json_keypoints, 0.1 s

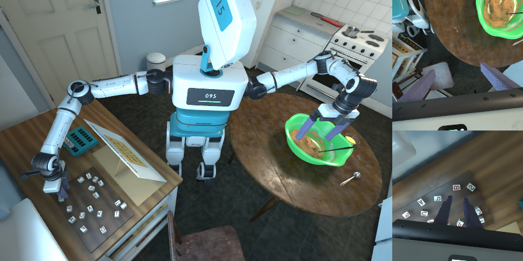R 401 -638 73, 1 -9 -100, -99 -13 1, 32. L 337 424 430, 0 0 -100, 0 100 0, 128. Base. Camera 805 -179 1003, -64 14 -75, 7 99 12
{"right": {"points": [400.5, -627.3, 192.0, 426.9, -634.6, 72.4, 375.6, -641.5, 72.7]}, "left": {"points": [337.0, 423.6, 549.7, 337.0, 497.7, 429.7, 337.1, 349.7, 429.6]}, "base": [0.0, 0.0, 0.000]}

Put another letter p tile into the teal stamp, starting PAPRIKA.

{"right": {"points": [440.8, -610.2, 184.7, 468.9, -616.2, 65.4, 418.7, -629.0, 65.4]}, "left": {"points": [336.9, 423.7, 549.6, 336.8, 497.7, 429.6, 336.9, 349.7, 429.7]}, "base": [-0.1, -0.1, 0.000]}
